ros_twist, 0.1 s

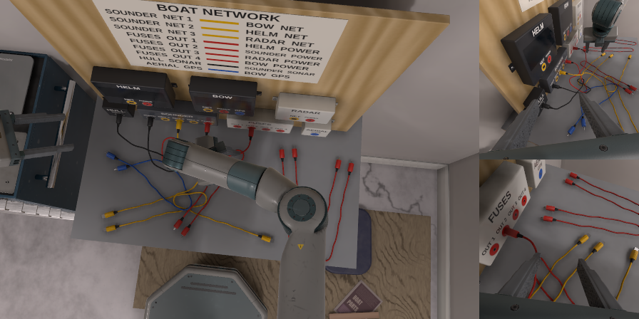R 622 -78 104, 11 -53 -84, -98 -20 0, 70. L 631 379 266, 36 -72 -59, -89 -45 0, 77. Base. Camera 394 -110 1271, 21 2 -98, 11 -99 0

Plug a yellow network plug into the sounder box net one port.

right_twist: {linear: {x: -0.074, y: -0.164, z: -0.072}, angular: {x: -0.40, y: 0.02, z: -0.91}}
right_gripper: {position: 0.075}
left_twist: {linear: {x: 0.000, y: 0.000, z: 0.000}, angular: {x: 0.00, y: 0.00, z: 0.00}}
left_gripper: {position: 0.077}
cmd_vel: {linear: {x: 0.000, y: 0.000}, angular: {z: 0.00}}
